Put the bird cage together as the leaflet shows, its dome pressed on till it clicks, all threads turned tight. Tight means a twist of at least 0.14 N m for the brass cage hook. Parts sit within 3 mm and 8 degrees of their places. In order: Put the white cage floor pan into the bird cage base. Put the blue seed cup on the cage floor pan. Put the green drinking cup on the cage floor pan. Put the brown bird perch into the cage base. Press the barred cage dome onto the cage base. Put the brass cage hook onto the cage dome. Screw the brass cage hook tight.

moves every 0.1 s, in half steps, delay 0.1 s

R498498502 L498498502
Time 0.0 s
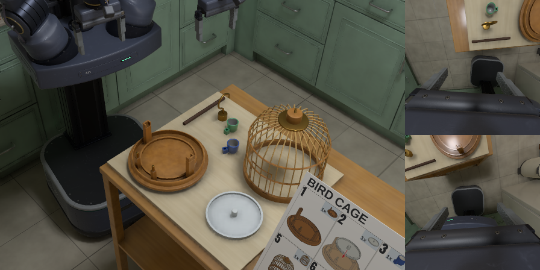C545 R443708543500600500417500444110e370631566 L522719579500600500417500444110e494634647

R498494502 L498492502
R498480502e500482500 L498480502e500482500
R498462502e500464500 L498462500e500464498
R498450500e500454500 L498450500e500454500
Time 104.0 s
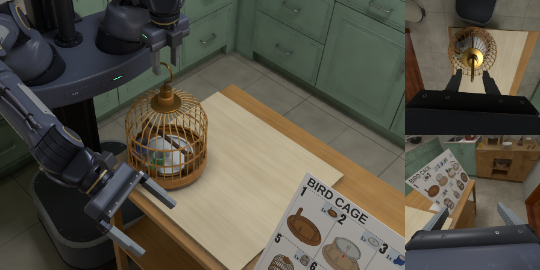C545 R491702390578550462456500410110e392666470 L489693500500600500574500567050e498627578

L500462502
L495446514500500500511
L490446540
L483460567500500500519
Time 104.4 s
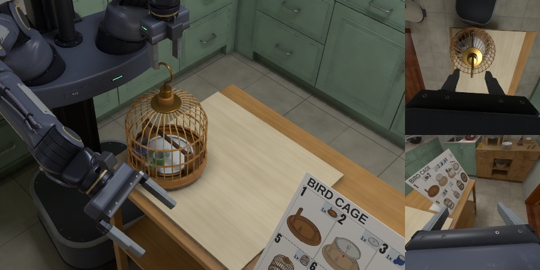C545 R491702390578550462456500410110e392666470 L488686501500600500574500567061e498626579

L476482587
L474496597500500500524
L471500599
L474498591500500500516
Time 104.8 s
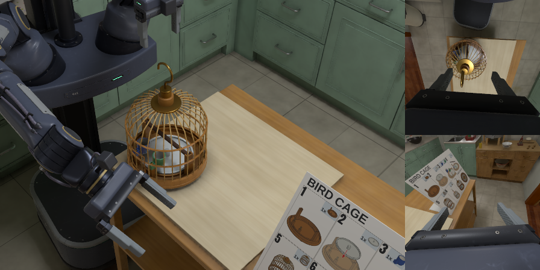C545 R491702390578550462456500410110e392666470 L484681518500600500574500567094e494620596

L479498575
L486500553
L495500524
hold
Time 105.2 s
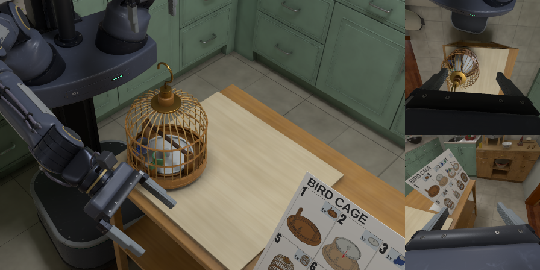C545 R491701390578550462456500410110e392666470 L480681533501600499574500567110e488618612

hold
hold
hold
hold
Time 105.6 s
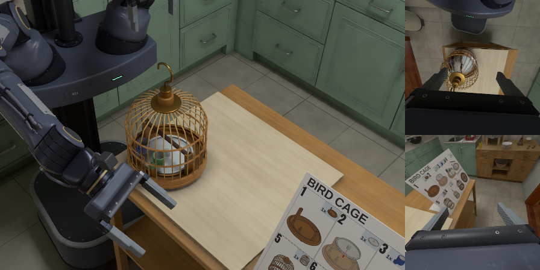C545 R491702390578550462456500410110e392666470 L480681534500600500574500567110e488618612

hold
hold
hold
hold
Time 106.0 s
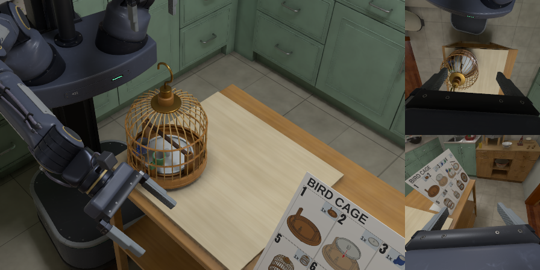C545 R491702390578550462456500410110e392666470 L480681534500600500574500567110e488618612

hold
hold
hold
hold
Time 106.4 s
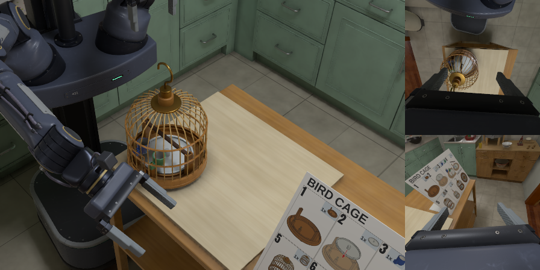C545 R491702390578550462456500410110e392666470 L480681534500600500574500567110e488618612

done
